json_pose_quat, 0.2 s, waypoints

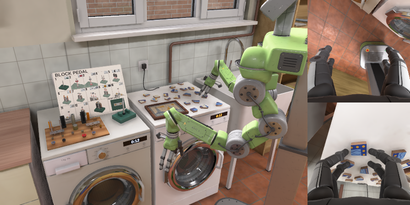R 525 -479 877, 38 5 -92, -12 99 0, 47, tips 18 -32 147, 18 31 147, -18 31 147, -18 -32 147. L 381 257 811, 0 0 -100, 0 -100 0, 126, tips 18 74 147, 18 -74 147, -18 -74 147, -18 74 147. Base. Camera -82 1109 1603, 50 -75 -43, -83 -55 -1
{"right": {"position": [0.525, -0.479, 0.877], "rotation": [0.197, -0.059, 0.979, 0.012], "gripper": 0.047, "thumb": [0.018, -0.032, 0.147], "index": [0.018, 0.031, 0.147], "middle": [-0.018, 0.031, 0.147], "ring": [-0.018, -0.032, 0.147]}, "left": {"position": [0.381, 0.257, 0.811], "rotation": [0.001, -1.000, 0.000, 0.000], "gripper": 0.126, "thumb": [0.018, 0.074, 0.147], "index": [0.018, -0.074, 0.147], "middle": [-0.018, -0.074, 0.147], "ring": [-0.018, 0.074, 0.147]}, "base": [0.000, 0.000, 0.000]}

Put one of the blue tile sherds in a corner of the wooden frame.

{"right": {"position": [0.525, -0.479, 0.871], "rotation": [0.197, -0.059, 0.978, 0.012], "gripper": 0.026, "thumb": [0.018, -0.020, 0.147], "index": [0.018, 0.019, 0.147], "middle": [-0.018, 0.019, 0.147], "ring": [-0.018, -0.020, 0.147]}}
